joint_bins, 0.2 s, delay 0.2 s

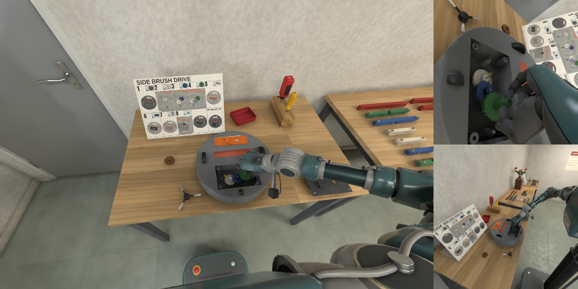R joints 41 72 -78 118 53 -25 -7, 421 -177 869, 20 -3 -98, 50 86 8, 2, tips 18 34 106, 18 57 108, 6 45 62, -10 43 56, -22 42 51. Torso joints 779. Base. Camera 125 -15 1491, 58 -8 -81, -14 -99 0

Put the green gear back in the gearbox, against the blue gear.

126 126 128 125 126 130 128 0 128 128 128 128 128 128 128 128 128 128 128 128 128 128 128 128 128 128 128
